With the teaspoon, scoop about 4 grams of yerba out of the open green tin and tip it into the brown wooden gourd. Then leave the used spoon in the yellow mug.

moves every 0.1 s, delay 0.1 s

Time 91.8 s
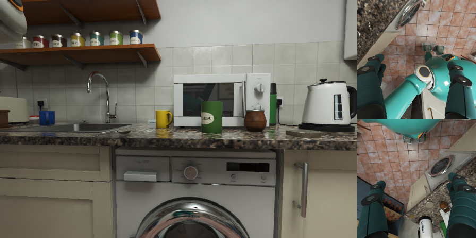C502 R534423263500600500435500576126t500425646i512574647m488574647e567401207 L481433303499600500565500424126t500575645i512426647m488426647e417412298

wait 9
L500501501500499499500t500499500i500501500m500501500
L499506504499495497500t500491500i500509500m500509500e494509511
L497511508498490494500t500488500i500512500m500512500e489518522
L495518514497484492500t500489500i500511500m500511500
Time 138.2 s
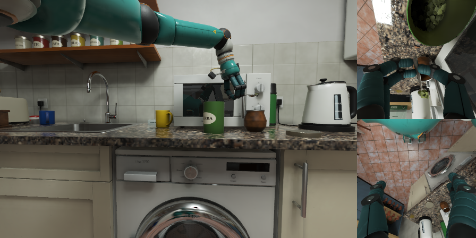C502 R534423263500600500435500576126t500425646i512574647m488574647e567401207 L556488380527596508489494599004t500511629i512486630m488493630e475441341

L505508499505492508500
L502504499503496505500
hold
hold
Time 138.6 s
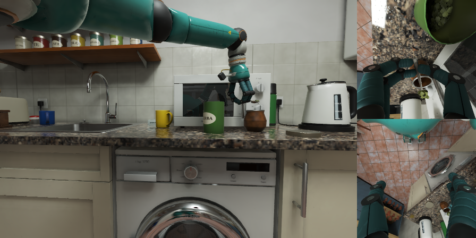C502 R534423263500600500435500576126t500425646i512574647m488574647e567401207 L559492380515597517477487596004t500511629i512486630m488493630e483441338

L500502501504500504500
L502504501507499508500
L503504500511498512500
L502503501515498515500
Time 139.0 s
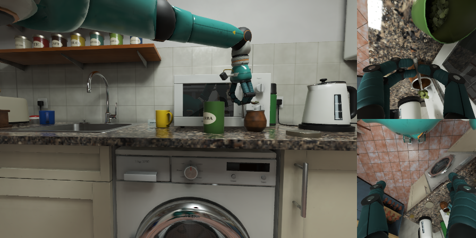C502 R534423263500600500435500576126t500425646i512574647m488574647e567401207 L560493380509597523477480595004t500511629i512486630m488493630e486440337

L501503501516498516500
L501503501517498517500
L501503501518499517500e527498481
L501502500518500517500
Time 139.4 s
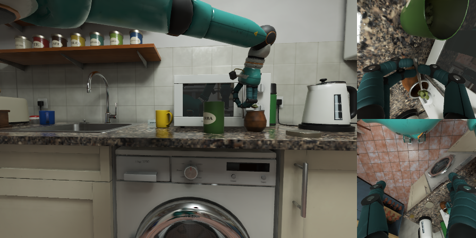C502 R534423263500600500435500576126t500425646i512574647m488574647e567401207 L560494381489590542481457588004t500511629i512486630m488493630e497440331

L501500499518501516500
L500500499518502516500
L501498499518503516500
L502497499518503516500
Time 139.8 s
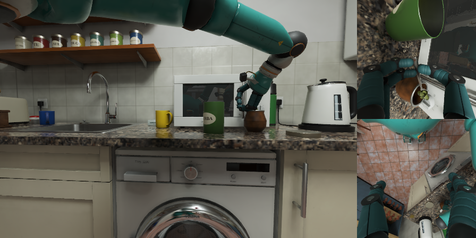C502 R534423263500600500435500576126t500425646i512574647m488574647e567401207 L559494382467566567499429570004t500511629i512486630m488493630e507441323

L502497499518503517500
L501498499518503517500
L501499499517503516500e514517493
L502499499517503516500
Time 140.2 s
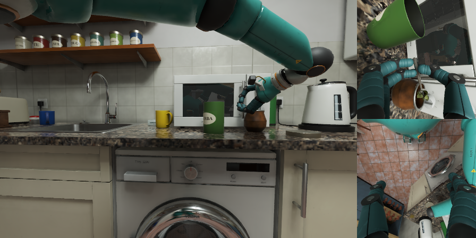C502 R534423263500600500435500576126t500425646i512574647m488574647e567401207 L560492382458536583522415548004t500511629i512486630m488493630e516445317

L502498499518504516500
L502496499518504516500e508517496
L502496499517504516500e507519499
L502498499516504515500e505516498
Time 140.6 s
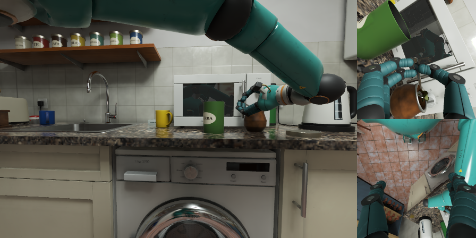C502 R534423263500600500435500576126t500425646i512574647m488574647e567401207 L561490382459502591545414522004t500511629i512486630m488493630e520453315

L502498498513503513500e503513499
L501499499509502510500e499512504
L500499500505501505500
hold
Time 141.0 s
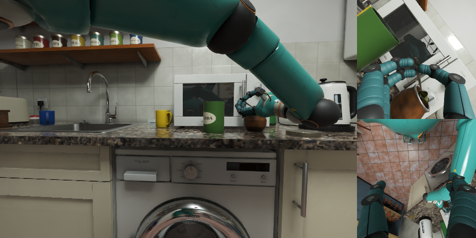C502 R534423263500600500435500576126t500425646i512574647m488574647e567401207 L562489381466477591562422503004t500511629i512486630m488493630e522459315

hold
hold
hold
L500500500
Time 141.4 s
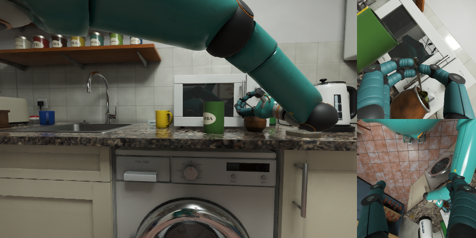C502 R534423263500600500435500576126t500425646i512574647m488574647e567401207 L562489382466475591563423502004t500511629i512486630m488493630e522460316

L500493499498500501500
L500481497496500502500
L496470494491498505500
L491467490485495509500
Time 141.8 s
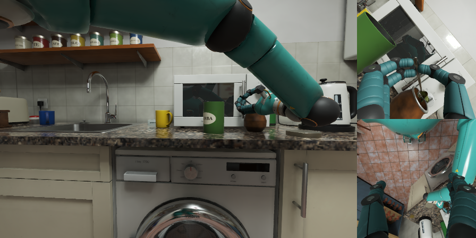C503 R534423263500600500435500576126t500425646i512574647m488574647e567401206 L562485381466477591564424504004t500511629i512486630m488493630e521456316

L487468490481492512500
L484470495480491514500
L481471501480490514500
L479471506480490514500
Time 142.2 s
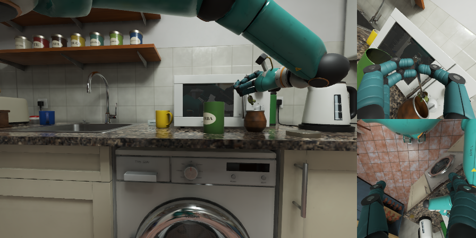C502 R534423263500600500435500576126t500425646i512574647m488574647e567401207 L556471378459494591575440530004t500511629i512486630m488493630e514439316

L476471511479490513500
L473471514479490512500
L472473516478492512500
L471476518477495512500
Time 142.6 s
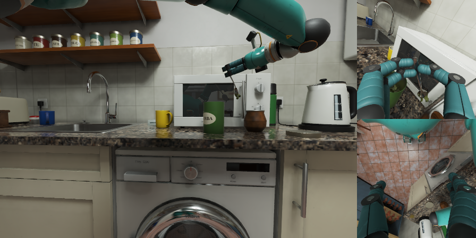C502 R534423263500600500435500576126t500425646i512574647m488574647e567401207 L545459382445512583577470556004t500511629i512486630m488493630e507431317

L471482519478497512500
L473490518479498512500
L478500514481499511500
L484511510486499509500
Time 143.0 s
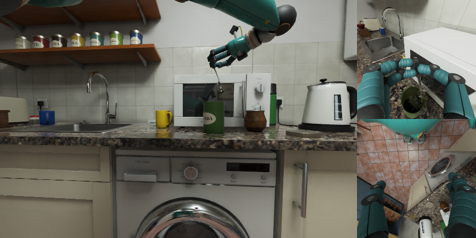C502 R534423263500600500435500576126t500425646i512574647m488574647e567401207 L534451388437526573576501565004t500511629i512486630m488493630e500427321

L490513506492498506500
hold
hold
hold
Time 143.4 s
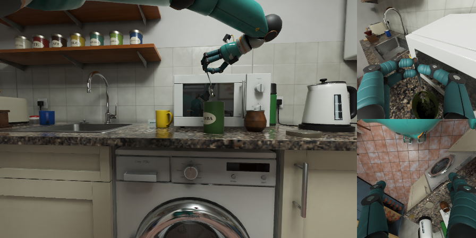C503 R534423263500600500435500576126t500425646i512574647m488574647e567401206 L528455392432532566573521565004t500511629i512486630m488493630e499429323

L500500500
hold
hold
L500511500501499501500
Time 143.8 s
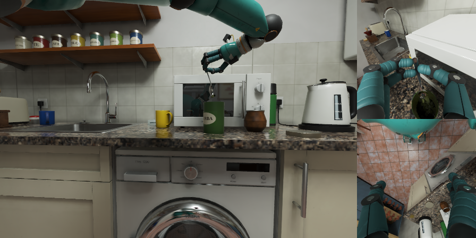C502 R534423263500600500435500576126t500425646i512574647m488574647e567401207 L528455392432532566573521565004t500511629i512486630m488493630e499429323

L500523500502497502500
L501533499502495503500
L502538497502495503500
L501538497502494503500
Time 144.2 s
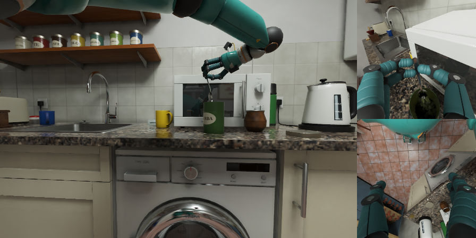C502 R534423263500600500435500576126t500425646i512574647m488574647e567401207 L528464392429528564570521568004t500511629i512486630m488493630e502434324

L500534497502494503500
L500528498501495502500
L500522499
L500519500500498499500
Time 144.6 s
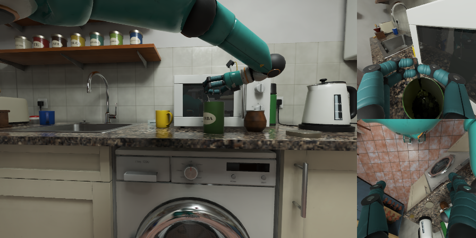C502 R534423263500600500435500576126t500425646i512574647m488574647e567401207 L528479390423523559563522574004t500511629i512486630m488493630e508445325

L500518500499498498500
L499511500497498495500
L499504501495499493500
L500501500494499492500
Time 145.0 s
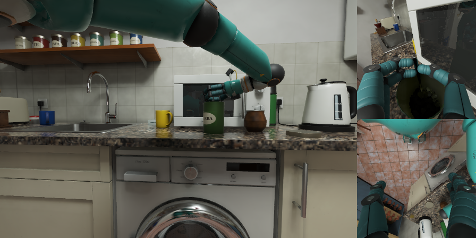C502 R534423263500600500435500576126t500425646i512574647m488574647e567401207 L527486390422527556562521576004t500511629i512486630m488493630e508449326

L503502497494499492500
L506502495495500493500
L508502494496500494500
L506501497496500493500
